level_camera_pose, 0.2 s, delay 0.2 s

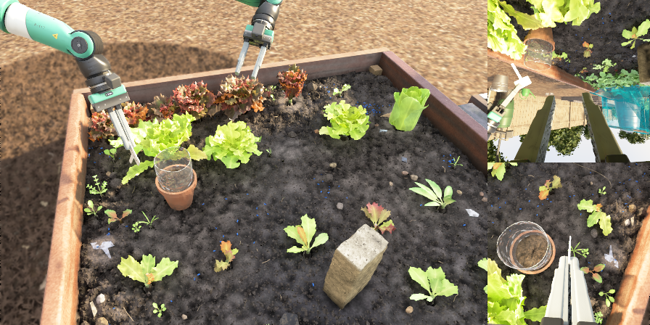R -282 573 645, 30 86 -40, -79 -1 -61, 1. L 9 505 872, -30 50 -81, 95 13 -27, 36. Base. Camera 1000, 0 70 71, 100 0 0
R430643411530586460421499439001 L502626468470550419595513473036 B500500500

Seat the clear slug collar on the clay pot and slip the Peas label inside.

R445634416556573460460482410001
